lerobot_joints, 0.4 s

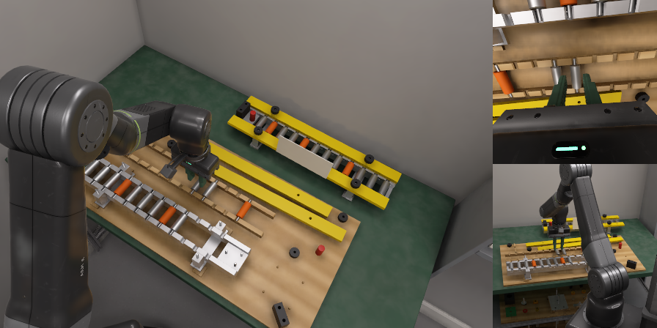R joints 32 46 85 0 49 16, 464 -326 63, 0 1 -100, 74 67 0, 26. Torso joints 445. Base. Camera -32 -258 905, 51 -21 -84, -28 -96 6
{"j1.pos": 31.7, "j2.pos": 46.0, "j3.pos": 84.8, "j4.pos": 0.2, "j5.pos": 49.5, "j6.pos": 16.1, "grip.pos": 24, "t1.pos": 445.0, "forward.pos": 0.0, "left.pos": 0.0, "turn_left.pos": 0.0}

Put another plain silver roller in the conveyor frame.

{"j1.pos": 31.8, "j2.pos": 47.1, "j3.pos": 83.4, "j4.pos": 0.2, "j5.pos": 49.5, "j6.pos": 16.1, "grip.pos": 24, "t1.pos": 445.0, "forward.pos": -0.1, "left.pos": 0.1, "turn_left.pos": 0.0}
